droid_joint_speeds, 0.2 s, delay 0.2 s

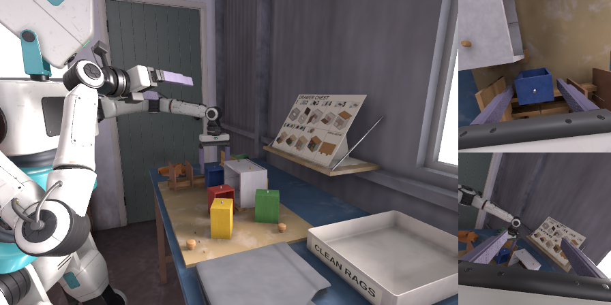R joints 55 16 -31 136 -129 68 7, 400 79 460, 45 89 -7, 86 -42 28, 128. L joints 98 67 -107 82 95 -81 128, 482 462 102, 0 -1 -100, -91 -40 1, 106. Torso joints 366. Base. Camera 616 -698 448, -6 97 -22, 100 6 0

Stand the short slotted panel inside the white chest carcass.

[0.00, 0.00, 0.00, 0.00, 0.00, 0.00, 0.00, 0.00, 0.14, 0.03, 0.09, 0.02, 0.01, -0.22, -0.02, 0.17, 0.000, 0.000, 0.000, 0.00]
